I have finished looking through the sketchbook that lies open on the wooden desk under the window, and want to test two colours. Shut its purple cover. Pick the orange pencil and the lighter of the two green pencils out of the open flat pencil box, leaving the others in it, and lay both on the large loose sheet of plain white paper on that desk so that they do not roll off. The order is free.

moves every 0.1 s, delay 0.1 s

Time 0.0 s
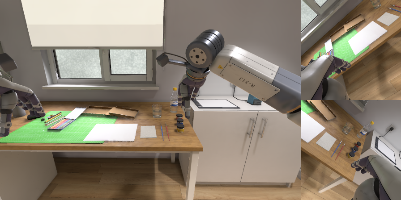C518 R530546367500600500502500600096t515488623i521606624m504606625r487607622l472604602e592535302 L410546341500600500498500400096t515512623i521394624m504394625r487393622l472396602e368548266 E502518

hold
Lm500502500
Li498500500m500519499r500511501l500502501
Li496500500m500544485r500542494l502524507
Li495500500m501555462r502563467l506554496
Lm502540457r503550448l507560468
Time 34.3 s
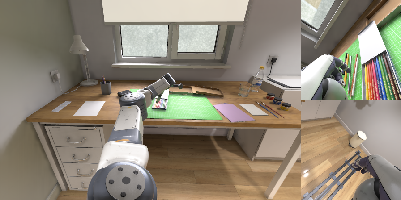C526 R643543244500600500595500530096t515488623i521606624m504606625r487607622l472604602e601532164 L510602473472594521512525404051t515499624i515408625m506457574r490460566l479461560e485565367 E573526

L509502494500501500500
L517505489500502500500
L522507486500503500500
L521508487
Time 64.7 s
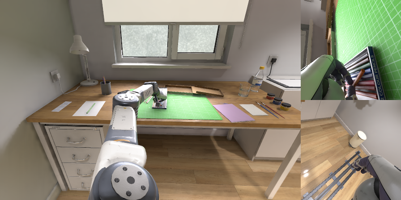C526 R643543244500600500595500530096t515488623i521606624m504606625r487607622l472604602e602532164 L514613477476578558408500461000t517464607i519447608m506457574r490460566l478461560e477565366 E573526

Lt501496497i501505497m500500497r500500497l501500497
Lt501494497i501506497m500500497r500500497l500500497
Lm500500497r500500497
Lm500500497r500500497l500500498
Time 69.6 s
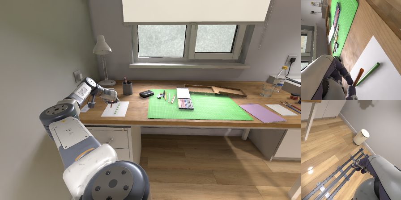C526 R643543244500600500595500530096t515488623i521606624m504606625r487607622l472604602e601532164 L438604454489578561402500483000t518465606i519448608m507455563r490457556l478458551e430565343 E573526

hold
hold
hold
hold
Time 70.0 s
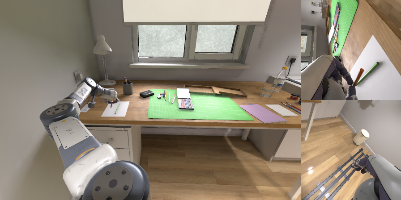C526 R643543244500600500595500530096t515488623i521606624m504606625r487607622l472604602e601532164 L438604454489578561402500483000t518465606i519448608m507455563r490457556l478458551e430565343 E573526

L497510501
L495521502
L493528503
L494525503
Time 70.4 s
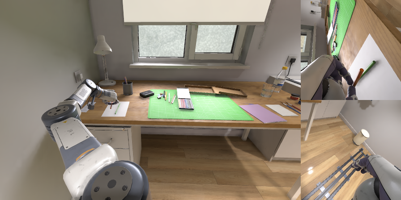C526 R643543244500600500595500530096t515488623i521606624m504606625r487607622l472604602e601532164 L437607455489578562402500482000t518465606i519448608m507455563r490457556l478458551e431567344 E573526

L496520501
L498515500
L500508500t501495498
Lt501495498i501504499r500499500
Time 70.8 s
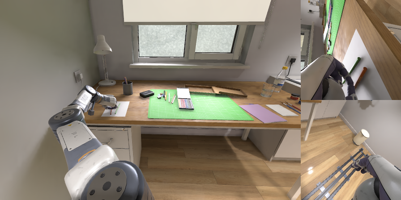C526 R643543244500600500595500530096t515488623i521606624m504606625r487607622l472604602e601532164 L436616455489578562402500483000t518462605i520451606m507455563r490457556l478458551e434571346 E573526

hold
hold
Lt501494498i500503499
hold
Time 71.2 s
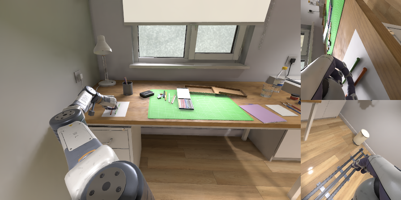C526 R643543244500600500595500530096t515488623i521606624m504606625r487607622l472604602e601532164 L436616455489578562402500483000t518462605i521451606m507455563r490457556l478458551e434571346 E573526

hold
L498503501t500498499i499500500
L498502501m500501502r500501502l500501501
L499501501m500501504r500501503l501501502
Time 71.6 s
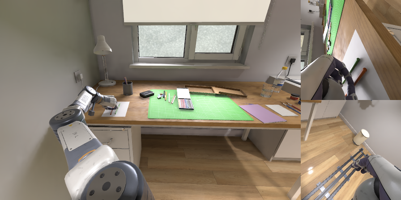C526 R643543244500600500595500530096t515488623i521606624m504606625r487607622l472604602e601532164 L436616455489578562402500483000t518462606i520451606m507455563r490457556l478458551e434571346 E573526

L500499501t500499499r500501503l501501503
L500497500i500500501m500500503r500501502
L500495500
L500492500i500501500
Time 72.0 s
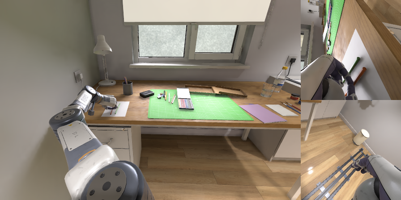C526 R643543244500600500595500530096t515488623i521606624m504606625r487607622l472604602e601532164 L436615455489578561402500483000t517462606i519450607m507456567r490458559l479459554e434571346 E573526

L500490500r500500501
L500492500
hold
Lt500497500i500502499
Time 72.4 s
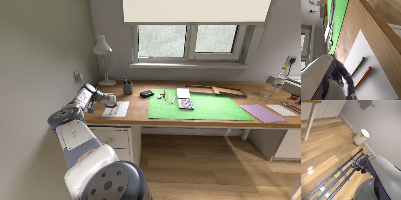C526 R643543244500600500595500530096t515488623i521606624m504606625r487607622l472604602e601532164 L436612455489578561402500483000t517462605i519450607m507456567r490458560l479459554e433569346 E573526

hold
hold
L500490497t501500500i500499500m500500501l500500501
L500479494t500508501i499489501m499500502r500500502l500500502
L501469488t499517501i498482500m499499503r500500503l500500503
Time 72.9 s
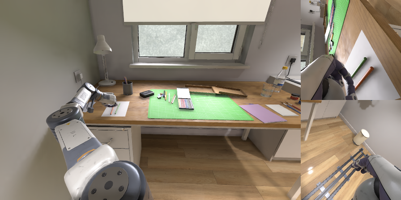C526 R643543244500600500595500530096t515488623i521606624m504606625r487607622l472604602e601532164 L436610454489578561402500483000t517462606i519449607m507456568r490458561l479460555e433569345 E573526

L504466483t497519500i497481500m500499503r499500503l500500502e478481480
L507463476t498513500i498484500m500500502r500500502l500500502e473478473
L509461472t500507500m500501504r500500502e474475469
L509463473t501503500
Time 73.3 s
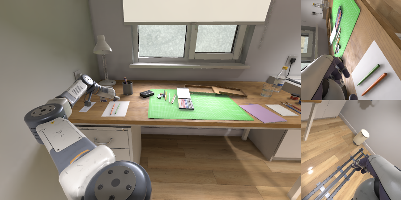C526 R643543244500600500595500530096t515488623i521606624m504606625r487607622l472604602e601532164 L438595446489578561402500482026t515482607i516425608m506456572r490459564l478460558e422560334 E573526

L507470477r500501501l500501501
L504483487r500501501
L502493495
Ll501501501
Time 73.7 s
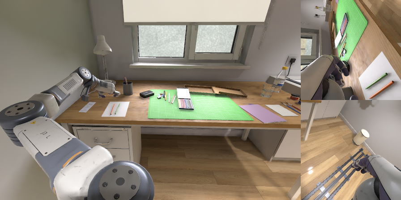C526 R643543244500600500595500530096t515488623i521606624m504606625r487607622l472604602e601532164 L440587440489578562402500482028t516483607i516424608m506456574r490459566l478461559e418555329 E573526

hold
hold
hold
hold
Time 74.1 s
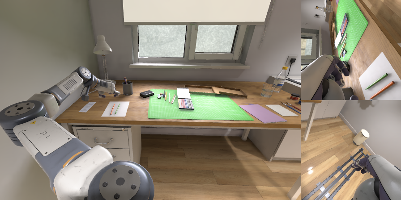C526 R643543244500600500595500530096t515488623i521606624m504606625r487607622l472604602e601532164 L440587440489578561402500483028t516483607i516424608m506456574r490460566l479461560e418555329 E573526

hold
hold
hold
hold
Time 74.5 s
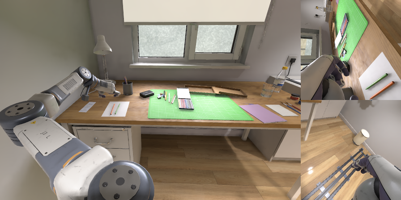C526 R643543244500600500595500530096t515488623i521606624m504606625r487607622l472604602e601532164 L440587440489578561402500483028t516483607i516424608m506456574r490460566l479461560e418555329 E573526

done
